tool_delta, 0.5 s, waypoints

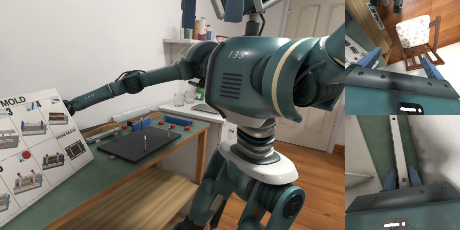R -545 398 789, -54 67 -51, -82 -27 50, 33. L 48 -46 342, 0 100 0, 39 0 -92, 110. Base. Camera 1262, 1 28 96, 100 -4 0

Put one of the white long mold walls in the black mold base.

R500501496500500500467 B500500500
